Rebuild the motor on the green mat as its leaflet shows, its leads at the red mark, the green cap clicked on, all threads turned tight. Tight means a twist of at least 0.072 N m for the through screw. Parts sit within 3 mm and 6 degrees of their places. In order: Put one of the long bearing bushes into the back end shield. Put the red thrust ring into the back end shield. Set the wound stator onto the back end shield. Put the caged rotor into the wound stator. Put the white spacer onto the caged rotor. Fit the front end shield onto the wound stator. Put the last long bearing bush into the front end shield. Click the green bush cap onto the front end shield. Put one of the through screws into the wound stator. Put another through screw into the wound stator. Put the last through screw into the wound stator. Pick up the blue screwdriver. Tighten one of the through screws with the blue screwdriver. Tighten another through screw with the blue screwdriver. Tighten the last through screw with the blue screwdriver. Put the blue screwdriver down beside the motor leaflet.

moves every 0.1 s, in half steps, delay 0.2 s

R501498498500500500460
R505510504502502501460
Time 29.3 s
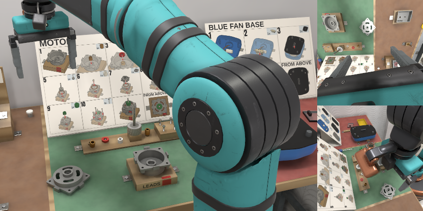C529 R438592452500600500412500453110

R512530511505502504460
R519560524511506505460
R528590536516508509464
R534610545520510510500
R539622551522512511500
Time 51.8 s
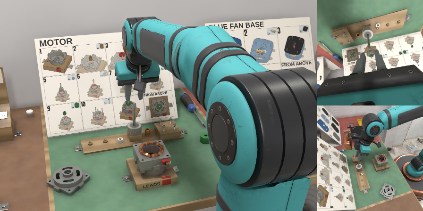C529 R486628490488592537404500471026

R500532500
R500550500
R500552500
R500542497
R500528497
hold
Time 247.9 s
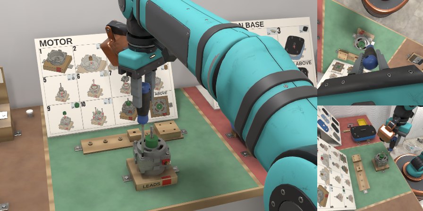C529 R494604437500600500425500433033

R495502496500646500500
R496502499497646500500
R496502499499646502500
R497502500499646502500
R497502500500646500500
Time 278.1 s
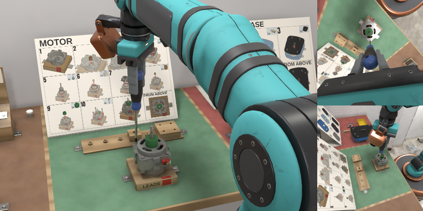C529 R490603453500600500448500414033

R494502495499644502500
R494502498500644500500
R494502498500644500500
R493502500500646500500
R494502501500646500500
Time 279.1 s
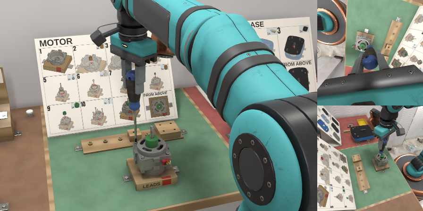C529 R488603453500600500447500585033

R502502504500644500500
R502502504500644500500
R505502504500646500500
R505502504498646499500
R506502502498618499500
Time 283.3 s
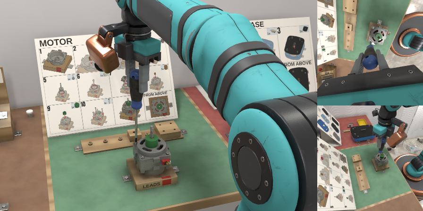C529 R490603454500600501560501420033

R500502490498644499500
R497502490498644499500
R497502490500646500500
R497502490499644502500
R496502492499646502500
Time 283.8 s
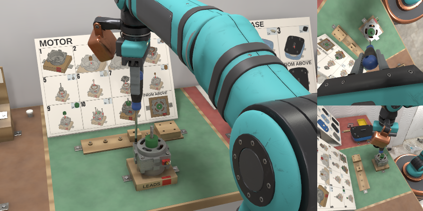C529 R490603453501600500467501406033

R495502494499644502500
R494502495497646500500
R494502498499644502500
R494502498499646502500
R493502500500646500500
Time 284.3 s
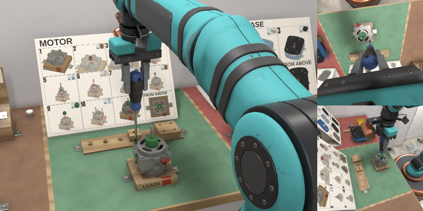C529 R489603452500600500402500479033

R494502501500646500500
R493502502498644499500
R495502504500644500500
R498502503500644500500
R499502504500646500500
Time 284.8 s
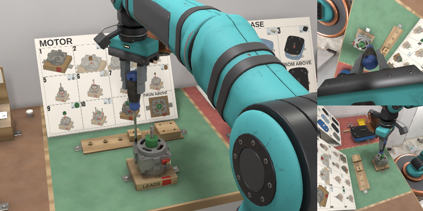C529 R488604453500600500430500572033

R502502504500646500500
R502502504500646500500
R502502504500646500500
R505502504500646500500
R505502504500644500500
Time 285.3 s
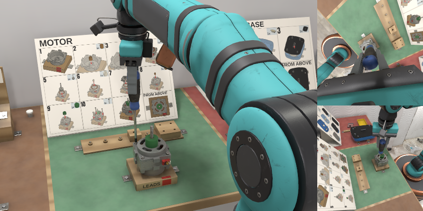C529 R488604454500600500525500597033

R506502502500616500500
R503502500500572500500
hold
R501502498
hold
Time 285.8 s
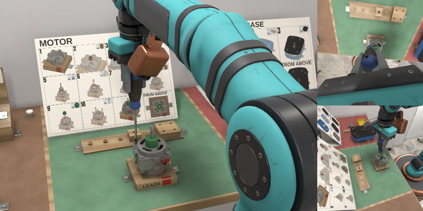C529 R488604455500600500582500557033

hold
R501498498
R501494498498494499500
R500494497500458500500
R498492496500412500500
R498494493500376500500
R496496492500360500500
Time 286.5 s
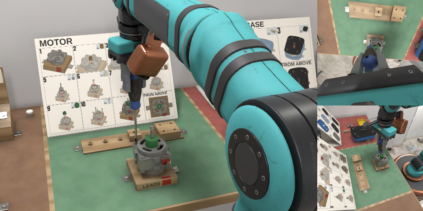C529 R488603455500600500576500565033

R498498493500358500500
R498498493501358498500
R499496492503358500500
R502496491502358501500
R502496491500356500500
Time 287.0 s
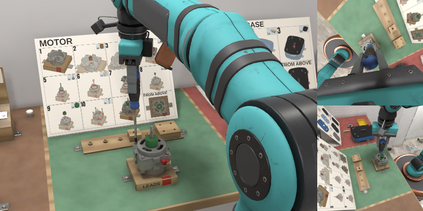C529 R488603454500600500489500599033

R503498492500356500500
R505498494500356500500
R505498494500358500500
R508496493502358501500
R508498496502358501500
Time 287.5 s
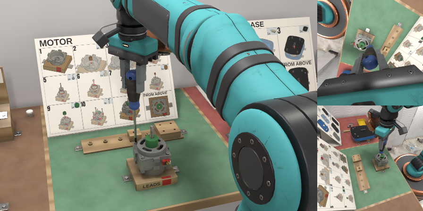C529 R488603453500600500409500542033

R507498498502356501500
R507498500500356500500
R507498500500356500500
R506498502500358500500
R506498502500358500500
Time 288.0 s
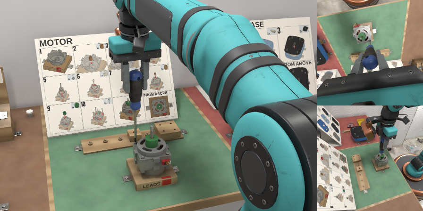C529 R489603452500600501416500445033

R505498504500358500500
R503498502500356500500
R502496504500356500500
R500496503498356499500
R499498504498360499500
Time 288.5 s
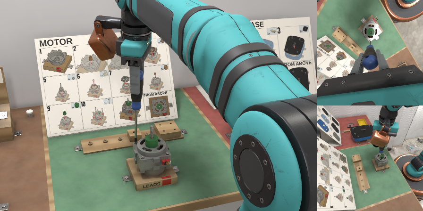C529 R490603453500600501502501400033

R499502504498394499500
R500506500
R502506497500514500500
R502504494500576500500
R502504491499620502500
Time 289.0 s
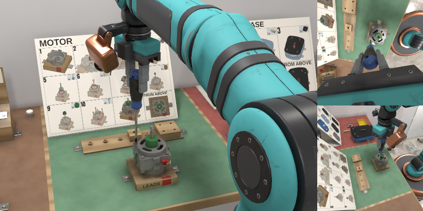C529 R490603454500600500571500429033

R502502491497638500500
R500502490499644502500
R499502492499644502500
R497502490500644500500
R496502492499644502500
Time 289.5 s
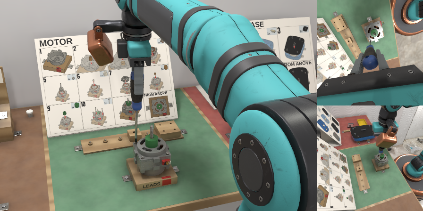C529 R490604453500600501496501400033

R495502494499646502500
R494502495499646502500
R492502497499646502500
R492502497500646500500
R494502498500646500500
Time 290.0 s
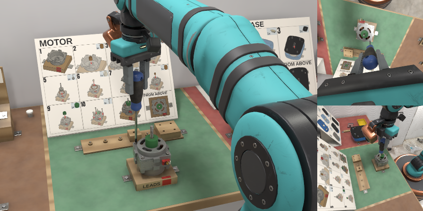C529 R489604452500600500413500451033

R493502500500644500500
R494502501499644502500
R496502502500644500500
R496502502500646500500
R498502503500646500500
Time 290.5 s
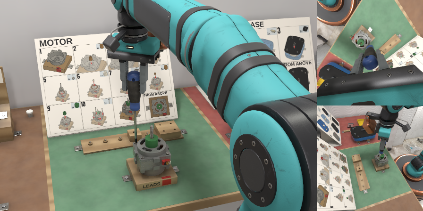C529 R488604453500600500412500548033

R498502503500646500500
R499502504500646500500
R501502506500646500500
R502502504500646500500
R505502504500644500500
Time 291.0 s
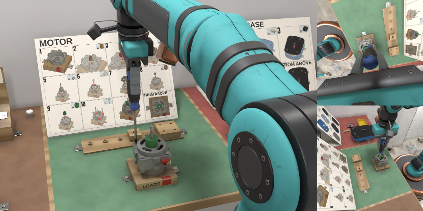C529 R488604454500600500495500600033

R506502502500644500500
R506502502500616500500
R504502501500574500500
hold
R501502498
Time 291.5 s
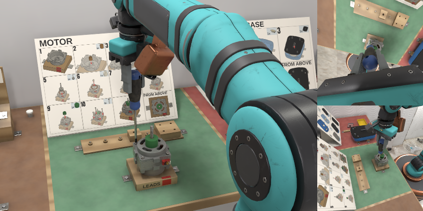C529 R488604455500600500578500563033

hold
hold
R501498498
R501494498500494500500
R500494497500456500500
R498492496500412500500
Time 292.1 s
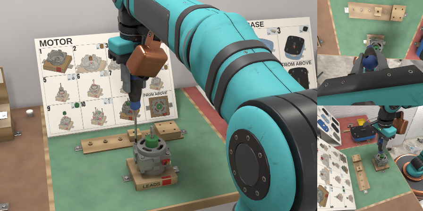C529 R488604455500600500583500557033

R496494495500376500500
R496496492500362500500
R496498492501358498500
R499498492501356498500
R499496492503356500500
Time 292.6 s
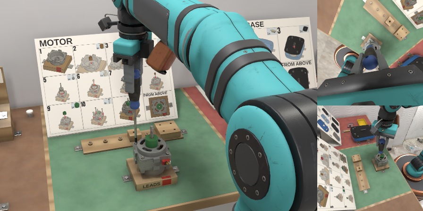C529 R488603454500600500519500598033

R502496491500356500500
R502496491500358500500
R503498492500358500500
R505498494500358500500
R506498495502356501500
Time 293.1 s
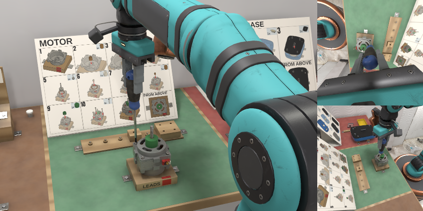C529 R488603453501600500427500568033

R506498495500356500500
R508498496500356500500
R507498498500358500500
R508498499500358500500
R507496500500358500500
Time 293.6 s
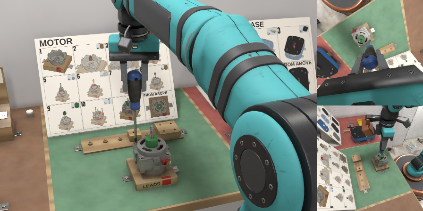C529 R489603452501600500404501473033

R506496502500356500500
R505496504499356502500
R505498504499356502500
R505498504500358500500
R502498504500358500500
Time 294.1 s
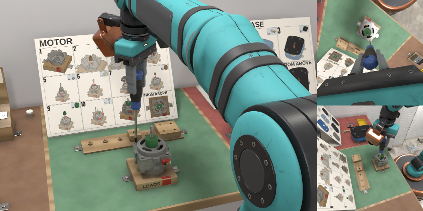C529 R490603453500600500472500404033

R500498503500358500500
R499498504500360500500
R500500503500392500500
R500504500500440500500
R500506497498512499500
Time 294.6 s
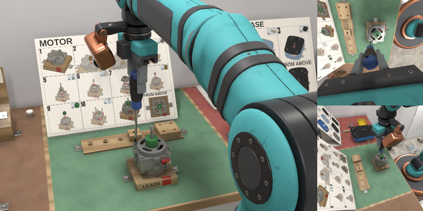C529 R490603454500600500564501423033

R502504494498576499500
R500504493498618499500
R502504491500638500500
R500502490500644500500
R500502490500646500500
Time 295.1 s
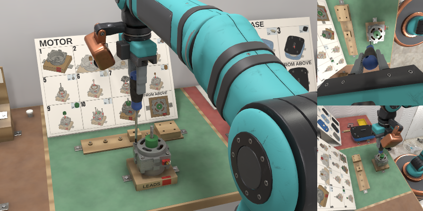C529 R490604454500600500527500404033

R499502492499646502500
R496502492499644502500
R495502494499644502500
R494502495500644500500
R494502495500646500500
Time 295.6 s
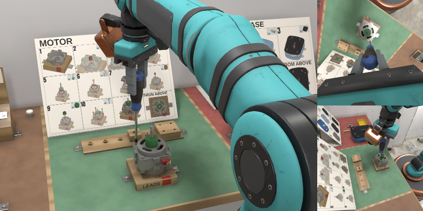C529 R490604453500600500432500427033

R492502497500646500500
R494502498500646500500
R493502500499646502500
R494502501499646502500
R496502502500646500500
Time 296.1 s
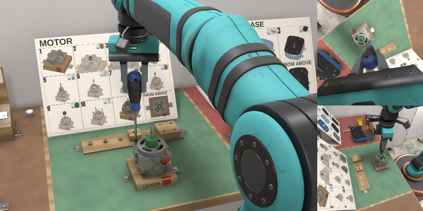C529 R488604452500600500402500519033

R496502502500644500500
R498502503500644500500
R499502504500644500500
R499502504500646500500
R501502506500646500500
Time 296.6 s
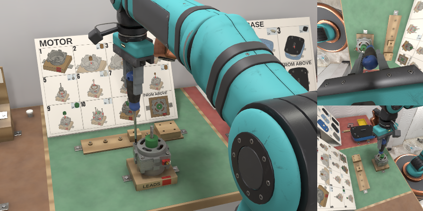C529 R488604453500600500465500594033

R502502504500646500500
R505502504500644500500
R505502504500644500500
R504502501500616500500
R503502500500574500500
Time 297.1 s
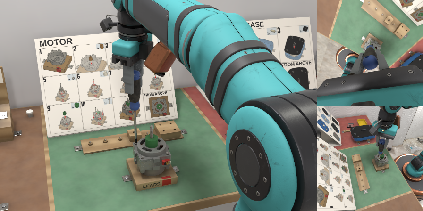C529 R488604454500600500561500579033

hold
R501502498
hold
hold
R501498498
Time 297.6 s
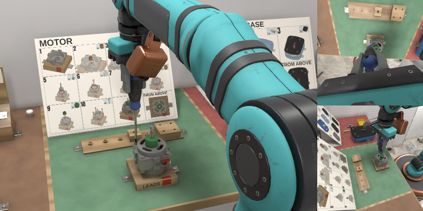C529 R488604455500600500583500556033

R501494498500494500500
R500494497500456500500
R498492496500412500500
R496494495500376500500
R496496492500362500500
R498498493501358498500
R499498492501356498500
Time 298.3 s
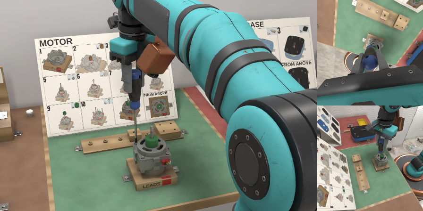C529 R488603454500600500548500588033

R499496492503356500500
R502496491500356500500
R502496491500358500500
R503498492500358500500
R505498494500358500500
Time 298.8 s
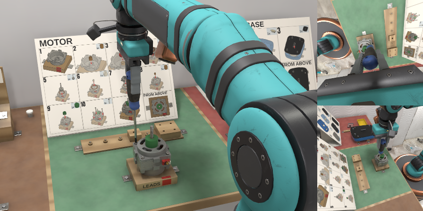C529 R488603453500600500450500587033

R506498495500356500500
R506498495500356500500
R506498495500356500500
R507498498500358500500
R508496499499358502500
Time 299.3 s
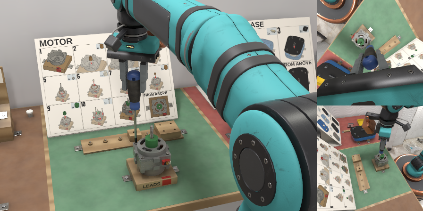C529 R488603452501600500400501503033

R507498500499358502500
R506498502499356502500
R506498502500356500500
R505498504500356500500
R505498504500358500500
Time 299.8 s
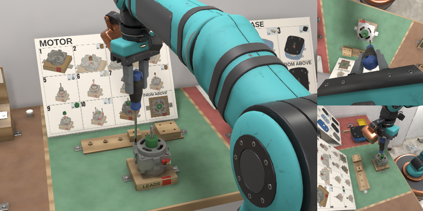C529 R490603453500600500445500417033

R502496504500358500500
R499496504500358500500
R499496504500360500500
R500502503500392500500
R500506500500440500500
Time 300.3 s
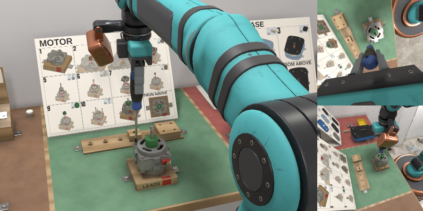C529 R490603454500600500541500409033

R500506497498512499500
R502504494498576499500
R500504493498618499500
R502504491499638502500
R500502490500644500500
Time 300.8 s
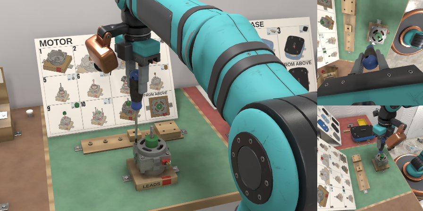C529 R490604454500600500553500415033

R500502490499646502500
R497502490499646502500
R496502492499644502500
R495502494499644502500
R494502495499644502500
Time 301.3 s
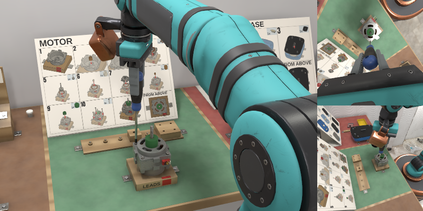C529 R490604453500600501457501410033

R494502495499646502500
R492502497500646500500
R494502498500646500500
R493502500500644500500
R494502501499644502500
